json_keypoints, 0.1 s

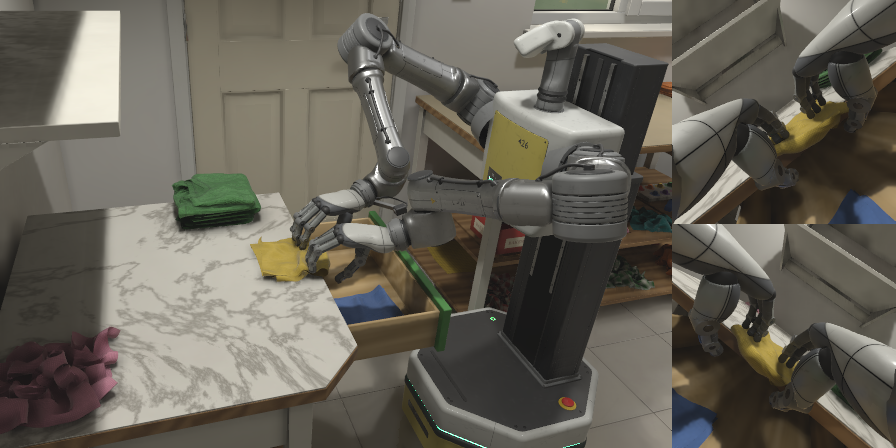R 639 68 802, 53 14 -84, 81 21 55, 49, tips 13 18 134, 25 83 135, 7 83 136, -11 84 131. L 637 159 802, 53 -13 -84, -82 20 -54, 51, tips 13 -17 134, 25 -84 135, 6 -84 135, -12 -85 131. Base. Camera 963 1097 1457, -30 -82 -49, -95 31 5
{"right": {"points": [575.2, 51.6, 902.2, 610.7, 60.6, 782.8, 666.5, 75.1, 820.3], "thumb": [13.3, 18.4, 134.5], "index": [24.8, 83.3, 135.3], "middle": [6.7, 83.4, 135.6], "ring": [-11.2, 83.8, 131.4]}, "left": {"points": [573.7, 174.5, 902.9, 608.1, 165.8, 783.0, 665.8, 151.8, 821.3], "thumb": [13.1, -17.4, 134.2], "index": [24.9, -84.2, 135.4], "middle": [6.4, -84.3, 135.1], "ring": [-11.8, -84.9, 131.4]}, "base": [0.0, 0.0, 0.000]}

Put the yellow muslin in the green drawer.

{"right": {"points": [580.1, 51.3, 900.0, 610.0, 58.9, 776.9, 676.9, 76.3, 821.9], "thumb": [12.2, 10.7, 134.5], "index": [24.8, 91.0, 135.4], "middle": [6.7, 91.2, 135.6], "ring": [-11.2, 91.6, 131.4]}, "left": {"points": [579.1, 174.2, 900.7, 608.3, 166.7, 777.2, 676.4, 150.2, 822.6], "thumb": [12.1, -10.5, 134.2], "index": [24.9, -91.2, 135.4], "middle": [6.4, -91.0, 135.1], "ring": [-11.8, -91.8, 131.4]}, "base": [0.2, 0.1, 0.000]}
